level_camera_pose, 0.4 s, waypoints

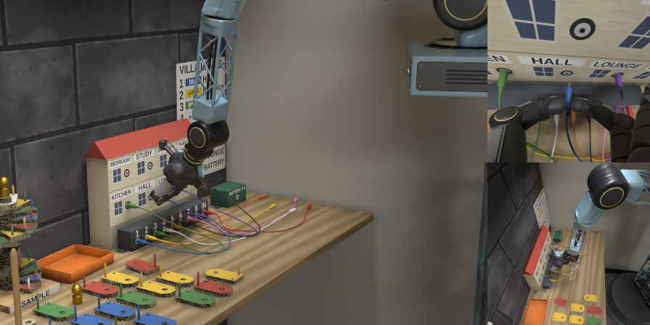R -218 598 2071, -46 76 47, 59 -14 80, 3, tips 0 -15 159, 30 120 162, 0 11 162, -30 126 155. Base. Camera 709, 0 23 97, 100 0 0
R445649768454576547559486580003t500500500i500500500m500500500r500500500 B500500500

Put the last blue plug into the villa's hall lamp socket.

R442649769454576547559486580000t500518488i500502499m500471479
